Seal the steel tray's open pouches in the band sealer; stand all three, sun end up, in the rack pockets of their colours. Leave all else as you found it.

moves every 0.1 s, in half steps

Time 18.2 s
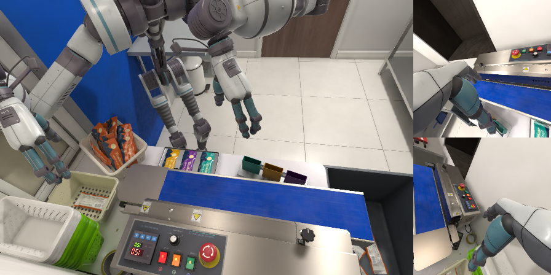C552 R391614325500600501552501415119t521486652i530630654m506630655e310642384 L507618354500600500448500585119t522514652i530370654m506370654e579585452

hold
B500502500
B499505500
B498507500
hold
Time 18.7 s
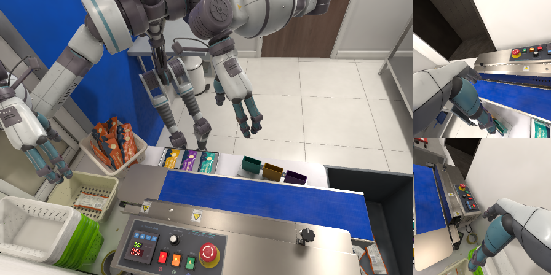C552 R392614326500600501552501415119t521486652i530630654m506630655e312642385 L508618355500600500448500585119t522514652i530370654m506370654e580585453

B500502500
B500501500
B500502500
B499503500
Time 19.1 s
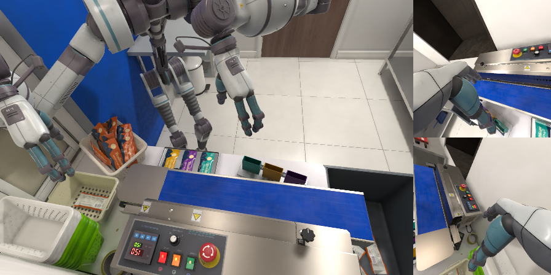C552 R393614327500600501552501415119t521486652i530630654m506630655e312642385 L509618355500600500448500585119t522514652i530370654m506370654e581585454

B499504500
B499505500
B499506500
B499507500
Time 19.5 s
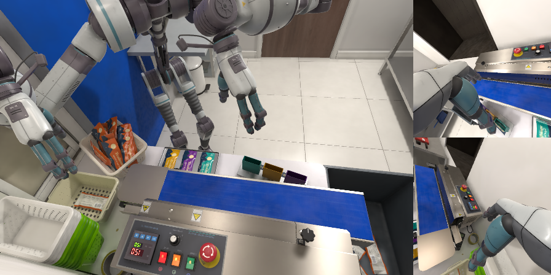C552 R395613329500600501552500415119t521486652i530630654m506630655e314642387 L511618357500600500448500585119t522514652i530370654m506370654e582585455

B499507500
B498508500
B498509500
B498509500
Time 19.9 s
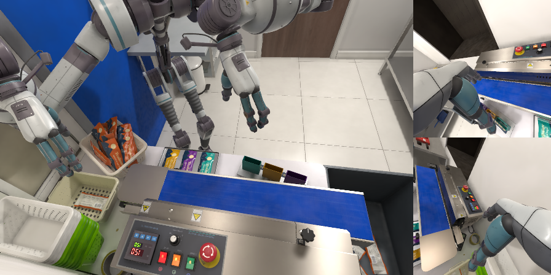C552 R397614330500600501552501415119t521486652i530630654m506630655e316642389 L513618359500600500448500585119t522514652i530370654m506370654e585585457

B498509500
B498510500
B498511500
B498511500
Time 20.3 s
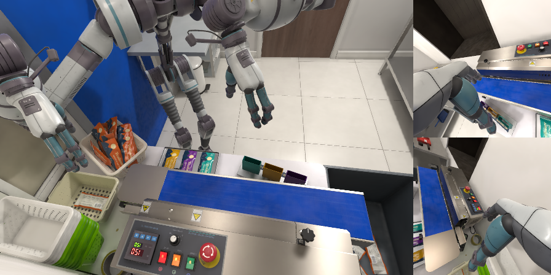C552 R400614333500600501552501415119t521486652i530630654m506630655e319642392 L516618362500600500448500585119t522514652i530370654m506370654e588585460

B498511500
B498511500
B498511500
B498510501
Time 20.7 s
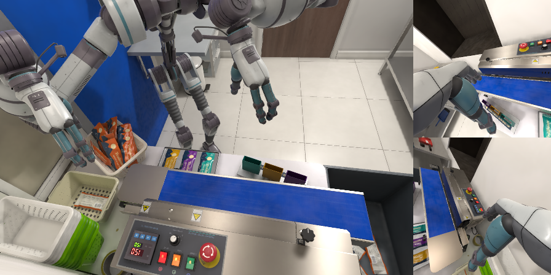C552 R404614337500600501552501415119t521486652i530630654m506630655e323642395 L520618365500600500448500585119t522514652i530370654m506370654e592585463

B498510501
B498510500
B498510500
B498510500
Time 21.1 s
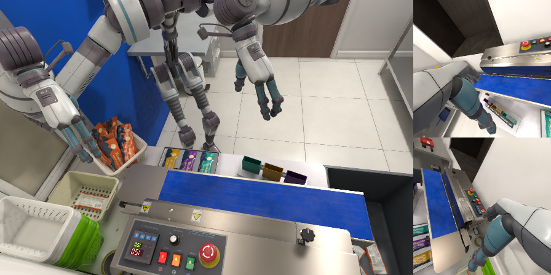C552 R407614340500600501552501415119t521486652i530630654m506630655e326642398 L523618368500600500448500585119t522514652i530370654m506370654e595585467

B498509500
B498509500
B499508500
B499507500
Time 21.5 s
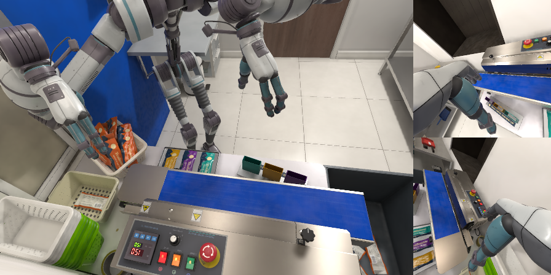C552 R410614342500600501552501415119t521486652i530630654m506630655e329642401 L526618371500600500448500585119t522514652i530370654m506370654e598585469

B499506500
B499506500
B499505500
B499504500
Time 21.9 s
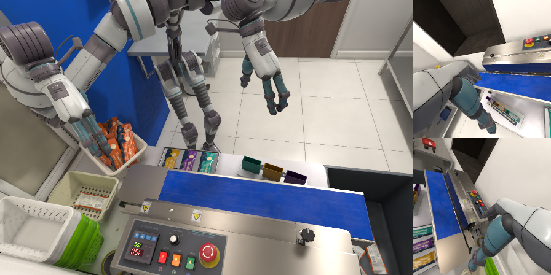C552 R412614344500600501552501415119t521486652i530630654m506630655e331642402 L528618373500600500448500585119t522514652i530370654m506370654e600585471

B499503500
hold
B500501500
hold
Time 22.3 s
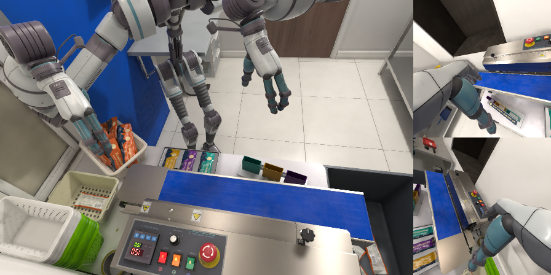C552 R412614345500600501552501415119t521486652i530630654m506630655e332642403 L528618373500600500448500585119t522514652i530370654m506370654e600585472

hold
hold
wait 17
Ri499500500m500495500
Ri496500500m500471496
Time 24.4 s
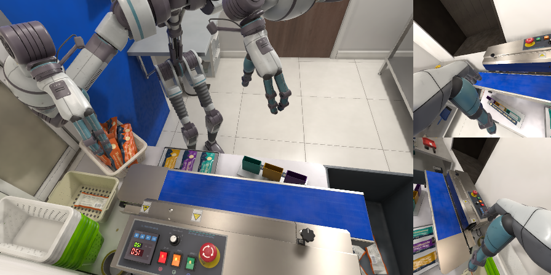C552 R413614345500600501552501415119t521486652i530630654m506629654e332642403 L528618373500600500448500585119t522514652i530370654m506370654e600585472

Ri494500499m501438475
Ri493500499m502437452
Rm502460449
Rm502485469
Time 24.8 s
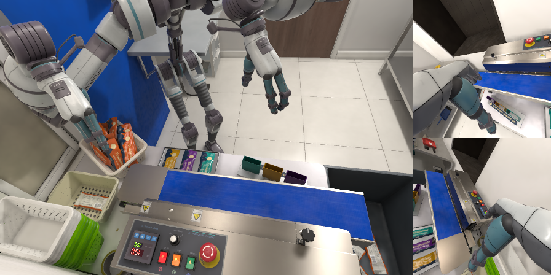C552 R413614345500600501552501415087t521486652i522629653m508559609e332642403 L528618373500600500448500585119t522514652i530370654m506370654e600585472

hold
Rm501498493
hold
Rm500500496 Li499500500m500502500
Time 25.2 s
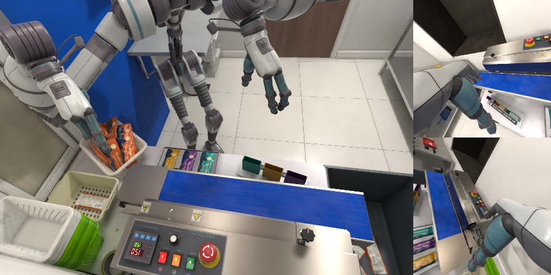C552 R413614345500600501552501415085t521486652i522629653m509554594e332642403 L528618373500600500448500585119t522514652i530370654m506370654e600585472

Li497500500m500524498
Li495500500m500553482
Li493500499m502566454
Lm503548449
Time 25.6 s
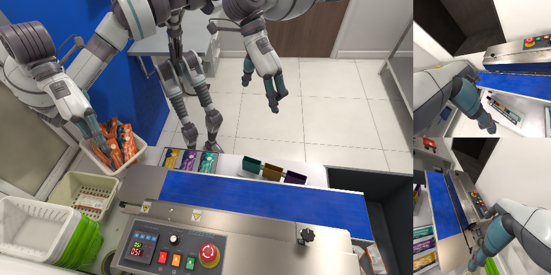C552 R413614345500600501552501415085t521486652i522629653m509555593e332642403 L528618373500600500448500585095t522514652i525372654m506425634e600585472

Lm502521464
hold
Lm500502492
Lm500500494
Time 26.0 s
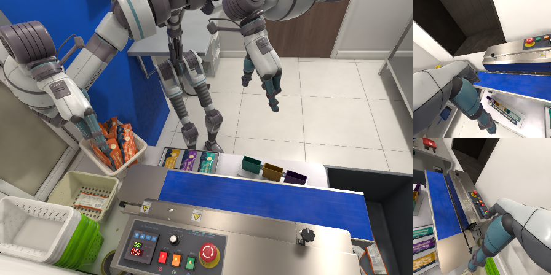C552 R413614345500600501552501415085t521486652i522629653m509555593e332642403 L528618373500600500448500585083t522514652i522374654m508446598e600585472

R508500494498498496500t500503501i500490502e496498502 L506502498496498500500t500497501i500503501
R526502485494496492500t500506501i500486502e490492507 L518508490487496501500t500494501i500507500
R551506472489492485500t500509501i500485501e495500504 L532516484476494504500t500491501i500510500
R576504459484488477500t500510500i500488500 L543520479466492506500t499490500i499510499
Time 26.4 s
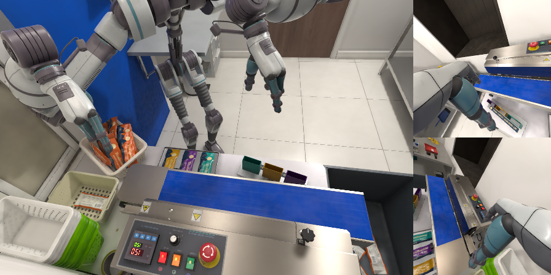C552 R418614341506600497555494416072t522492653i522616655m509555593e331641404 L532619371499600491445507584073t522507653i522383655m508445593e603587475

R602502448476482469500t500510500i500490500 L557526480456492508500t499490500i499509500
R628492437468480461500t500511500i500494500 L569518484445492508500t500489500i500510500
R643484437463478455500t500511500i500496500e603592481 L576512496439496510500t500489500i500511500e547574617
R649472446459480454500t500506500e617596483 L579502512439500509500t500489500i500511500e543570632
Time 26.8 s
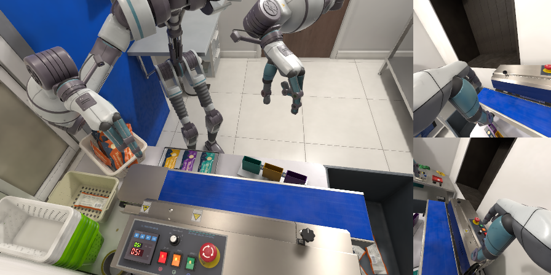C552 R444613329532593481560464429054t522506653i522606654m509555593e345655399 L545623366495590456440533573053t521494653i522395655m508445593e611601493

R646460456455482454500t500505500e622590490 L582492528442504503500t500489500i500510500e536564641
R642448466452484457500t500502500i500497500m500500499e623580493 L583482543444506496500t500489500i500510500e528554649
R636442477450486458500t500506500i500493500m500500497 L582474556448510490500t500489500i501511500
R630436489447486462500t500501500i499500500m500499500 L579468569453512481500t500490500i501510500
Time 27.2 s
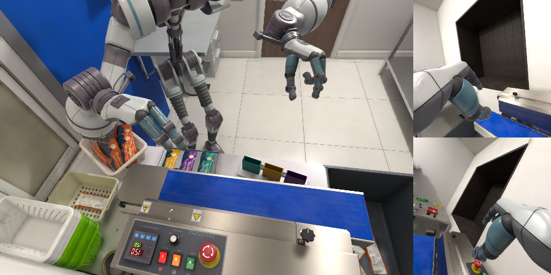C552 R475602320561569460552428454047t522511653i522602654m509555592e370670397 L562618373494566425444560557034t521481653i522408655m508445593e617612523

R624430502443488463500i500503500m500500501 L570468579460516471500t500490500i500505500
R617424516440492467500t500499500i500504500 L557468584465520463500t500501500i500501500e496496649
R609424532435494469500 L543472586474524454500t501495499i501508499m500500498
R603422548432496472500 L528480588483528449500t500499500i500502500m501500500
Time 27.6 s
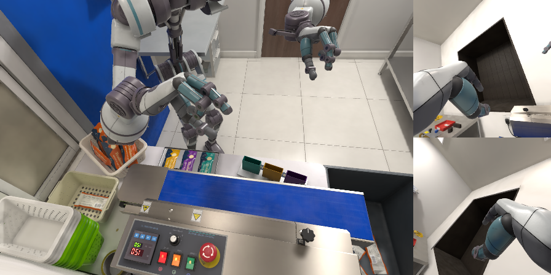C552 R501585323576532444535406493048t522511653i521605654m509555593e390677397 L574610390498547412471584546025t521475653i523414655m508445593e617612554

R595426560427498477500 L514494585493530442500t500496500
R588434576422498481500 L505510578505534439500t500500501i500499500m500500501
R571452574429500487500 L504520566513530444500t500492499i501508499m500500498
R545474559445500493500 L505522548517522458500t500499500i500499500m499500500
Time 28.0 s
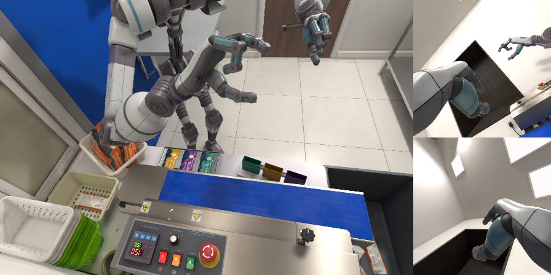C552 R519569337578490438522412542048t522511653i521605654m509555593e386666388 L576611406499549413517586548019t522471653i523417654m509445592e612605576

R531488548457500496500 L507522532515518470500t500499500
R525490544462500499500 L509522527515516474500m500500501
R529494548459500500500 L512526529519514473500
R536500569442500503500 L524530542527516467500
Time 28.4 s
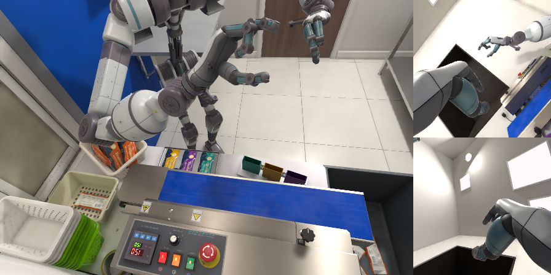C552 R525566347577471443521428566048t522511653i521605654m509555593e379652380 L578617413501559419541573554019t521470653i523415655m509445593e610602582

R537514587429500506500 L538538553537516460500
R533532593421498509500 L553538558544512460500
R527550589420496512500 L564532560548506465500
R522568582422494516500e473400472 L575522559550498470500
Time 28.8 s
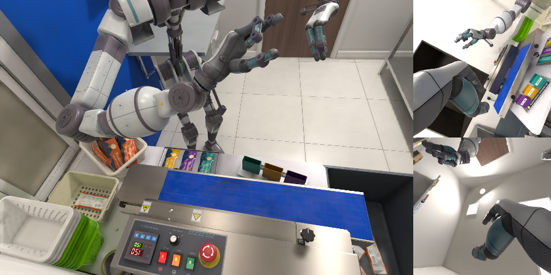C552 R532571367579449466523474594048t522511653i521605654m509555593e373634373 L589626426514578439562541567019t521470653i523415655m509445593e608596587

R516582578423490517500e477402477 L577512559550492474500
R510596574424486521500e483406481 L570500553542488480500
R508608575424482526500 L558492545535488485500
R509618577427476529500 L544492533526490489500
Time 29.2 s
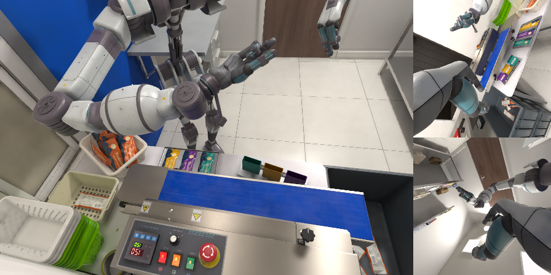C552 R535592385587450502515529594048t522511653i521605654m509555593e370617370 L605627439530589466561509578019t521470653i523415655m509445593e608595587

R512620580432470533500 L531492522518492492500
R517620586435466536500e553410471 L515496511
R521616591438462539500e578406469 L505498502504498498500
R523612595444458543500e602404470
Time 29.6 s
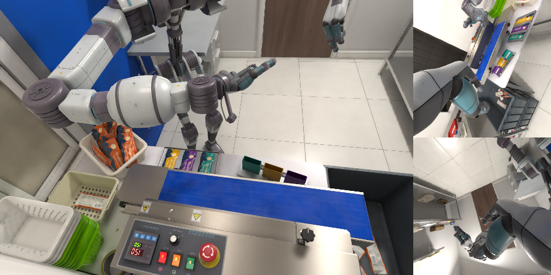C552 R537619405589480541483569570048t522511653i521605654m509555593e379601364 L609626442534591475559500581019t521470653i523415655m509445593e609595585

R521606595446458547500e626400475 L500500500
R518602590446460547500e641396484
R515592581446460547500e653392496
R510584570443464546500e664386513
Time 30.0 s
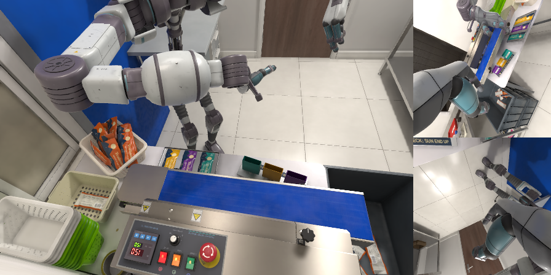C552 R539642425572527565444578529048t522511653i521605654m509555593e407581361 L609626442534591476558500581019t521470653i523415655m509445593e609595585

R505576559439466545500
R503566544438470544500
R502556532435472541500e666414558
R503546523433476537500e660428569
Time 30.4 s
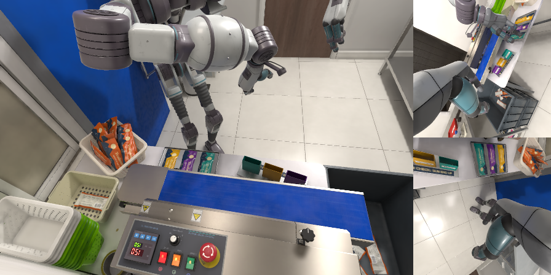C552 R538659433542572555422560482048t522511653i521605654m509555593e441560369 L609626442534591476558500581019t521470653i523415655m509445593e609595585

R504534516430478534500e653450574
R508522508428480530500e646458584
R512508503428480524500e639454598
R513498501435482517500e614476584
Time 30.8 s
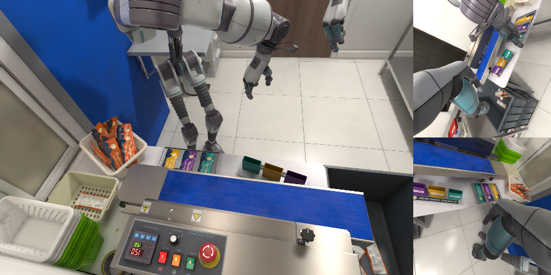C552 R539665432518597515418524447048t522511653i521605654m509555593e470549387 L609626442534591476558500581019t521470653i523415655m509445593e609595585

R512496502446486512500e584512554
R509496501462492507500e559532527
R508492499474494505500e537532517
R504496500486496502500e518518506
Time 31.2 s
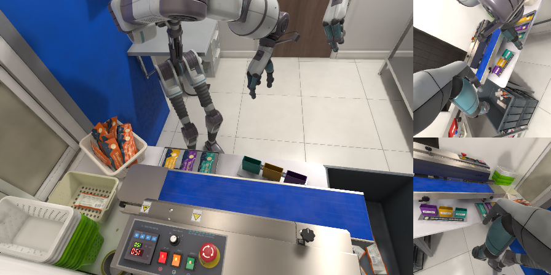C552 R541663430512598485422500437048t522511653i521605654m509555593e483553395 L609626442534591475559500581019t521470653i523415655m509445593e609595585

hold
hold
hold
hold
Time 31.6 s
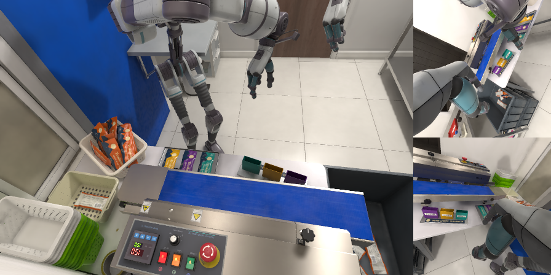C552 R541663430513598483423499436048t522511653i521605654m509555593e484554395 L609626442534591475559500581019t521470653i523415655m509445593e609596585

hold
hold
R501502502 L499502498
hold
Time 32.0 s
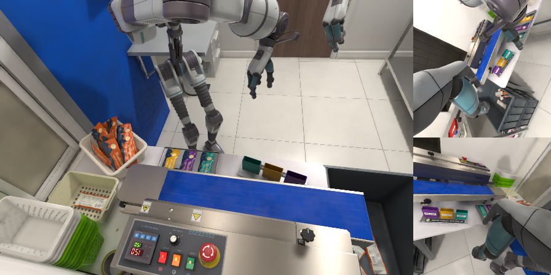C552 R541663430513598483423499436048t522511653i521605654m509555593e484554395 L609627442534591475559500581019t521470653i523415655m509445593e609596585

hold
hold
B500500499
B502502490
B505505476
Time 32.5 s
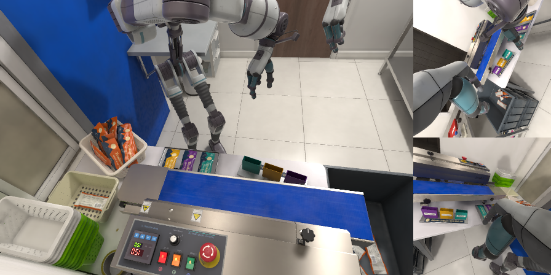C552 R540663430512598483422499437048t522511653i521605654m509555593e484554395 L608626441534591475559500581019t521470653i523415655m509445593e610596584

B509509459
B512511446
L504504494 B514513436
R500502496 B515514430
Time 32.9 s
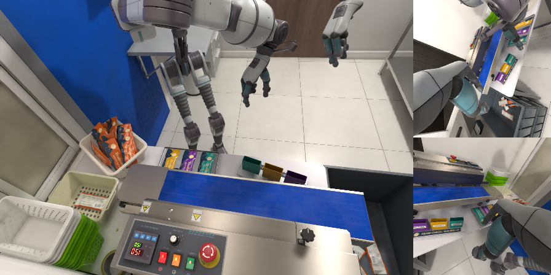C552 R532664415510598482414499449048t522511653i521605654m509555593e471554389 L601627416530591470570500571019t521470653i523415655m509445593e623596557

B515515428
B515514431
B514512437
B511510448
